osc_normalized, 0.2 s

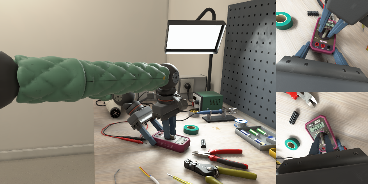R 1067 121 45, 12 4 -99, -85 -51 -13, 20. L 1033 155 16, 54 -51 -67, -69 -73 0, 74. Camera 810 -615 391, 18 95 -25, 98 -19 0

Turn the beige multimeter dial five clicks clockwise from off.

[0.000, -0.001, 0.000, 0.000, 0.000, 0.000, 0.57, 0.000, -0.001, 0.000, 0.000, 0.000, 0.000, -0.16]
